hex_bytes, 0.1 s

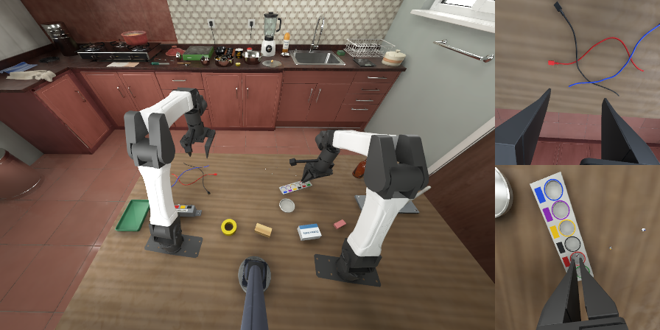R 256 614 443, -12 99 -3, -22 0 98, 7. L -217 522 515, 0 100 -1, -99 0 13, 75. Camera 643, 0 75 66, 100 0 0

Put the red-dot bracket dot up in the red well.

8237C67327F27FD7FEAB4800800800800800800000
